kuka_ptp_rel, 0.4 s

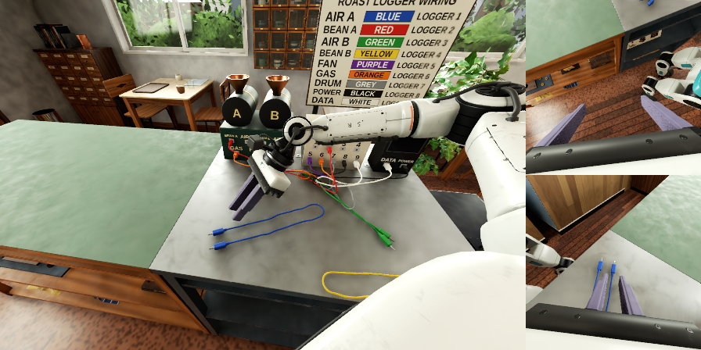R joints 104 59 -114 109 -59 47 -47, 453 -132 912, 9 61 -79, 99 -14 0, 26. L joints 94 97 -69 121 -70 98 -22, 327 392 1021, 16 -20 -97, -77 -64 0, 128. Torso joints 324. Base. Head -29 40. Camera 144 -41 1302, 67 -37 -64, -49 -87 0

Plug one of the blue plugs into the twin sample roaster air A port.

R: PTP_REL {A1 -1.88, A2 -6.72, A3 -2.83, A4 -0.12, A5 -4.44, A6 -7.92, A7 7.16}
R: GRIP(22.8)
